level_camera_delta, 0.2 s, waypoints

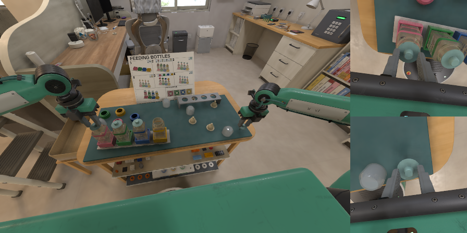R 369 507 373, 0 100 0, 100 0 10, 33. L -348 398 296, 0 100 0, 99 0 11, 33. Base. Camera 1278, 0 76 64, 100 0 0

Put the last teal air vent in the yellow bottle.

R500502500500500500480 L500478500501500500516 B500500500
